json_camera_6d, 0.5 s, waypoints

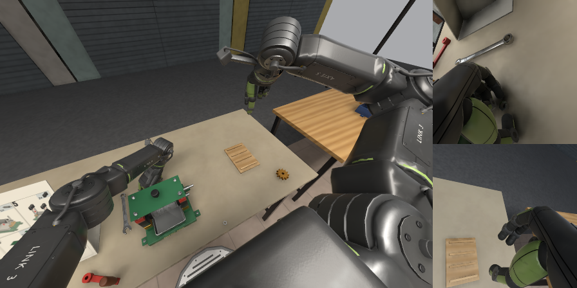R 111 -128 482, -1 67 74, 12 -73 67, 38, tips 15 21 124, 23 74 125, 6 73 125, -10 40 66, -21 39 59. L -292 196 673, 0 68 74, 65 -56 51, 13, tips 17 -27 106, 17 -67 107, 7 -43 75, -10 -40 66, -22 -39 60. Base. Head -28 47. Camera 1422, 0 -68 -73
{"right": {"position": [0.111, -0.128, 0.482], "rotation": [-0.993, -0.096, 0.075, 0.121, -0.732, 0.671], "gripper": 0.038, "thumb": [0.015, 0.021, 0.124], "index": [0.023, 0.074, 0.125], "middle": [0.006, 0.073, 0.125], "ring": [-0.010, 0.040, 0.066], "little": [-0.021, 0.039, 0.059]}, "left": {"position": [-0.292, 0.196, 0.673], "rotation": [-0.756, -0.480, 0.445, 0.655, -0.558, 0.510], "gripper": 0.013, "thumb": [0.017, -0.027, 0.106], "index": [0.017, -0.067, 0.107], "middle": [0.007, -0.043, 0.075], "ring": [-0.010, -0.040, 0.066], "little": [-0.022, -0.039, 0.060]}, "base": [0.000, 0.000, 0.000], "head": [-0.488, 0.820]}

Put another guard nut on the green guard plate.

{"right": {"position": [0.111, -0.128, 0.482], "rotation": [-0.993, -0.096, 0.074, 0.121, -0.731, 0.671], "gripper": 0.038, "thumb": [0.015, 0.021, 0.124], "index": [0.023, 0.074, 0.125], "middle": [0.006, 0.074, 0.125], "ring": [-0.010, 0.040, 0.066], "little": [-0.021, 0.040, 0.059]}, "left": {"position": [-0.292, 0.197, 0.672], "rotation": [-0.756, -0.479, 0.446, 0.655, -0.559, 0.509], "gripper": 0.006, "thumb": [0.018, -0.032, 0.106], "index": [0.018, -0.061, 0.107], "middle": [0.007, -0.043, 0.074], "ring": [-0.010, -0.040, 0.066], "little": [-0.021, -0.039, 0.060]}, "base": [0.000, 0.000, 0.000], "head": [-0.488, 0.820]}
